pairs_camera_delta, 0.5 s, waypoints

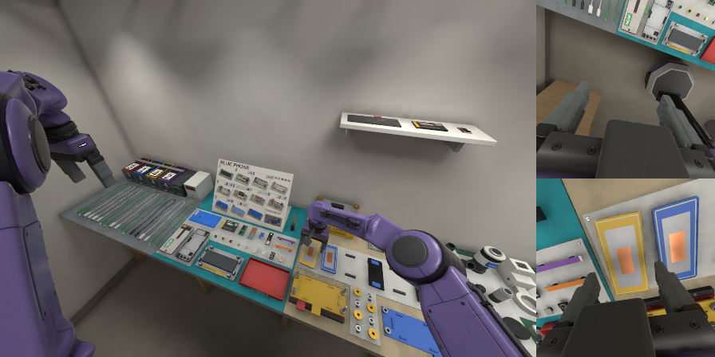R 190 289 775, 0 80 60, 91 26 -34, 76. L -479 2 489, 0 80 60, 98 13 -17, 94. Base. Camera 765, 0 -80 -60

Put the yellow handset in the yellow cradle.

R: position x=+1 y=+35 z=+29 rotation rx=+0.1 ry=+0.1 rz=+0.0 | L: position x=+0 y=+0 z=+0 | base forward=+0 left=+0 turn_left=+0.0
